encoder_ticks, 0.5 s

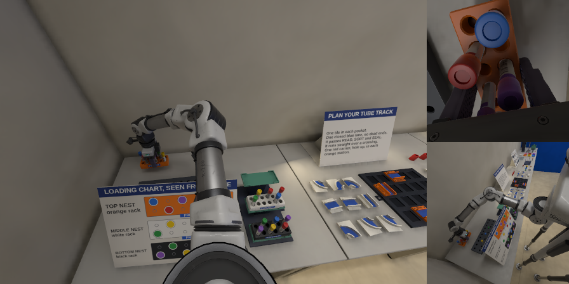R joints -5 107 -124 75 118 -63 144, 734 360 865, -1 2 -100, 97 26 0, 50. Torso joints 666. Base. Camera 253 8 1464, 74 7 -67, 9 -100 0
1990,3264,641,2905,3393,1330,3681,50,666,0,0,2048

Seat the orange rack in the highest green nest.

2254,3308,766,3164,3304,1303,3717,41,666,0,0,2048
